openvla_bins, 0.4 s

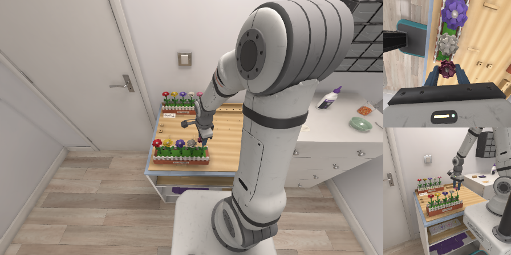R 55 62 720, 1 63 78, -29 -74 60, 40. Base. Head 2 51. Camera 793, 0 -63 -78

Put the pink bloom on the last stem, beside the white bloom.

131 140 134 128 127 127 89 128 128 128 128 128
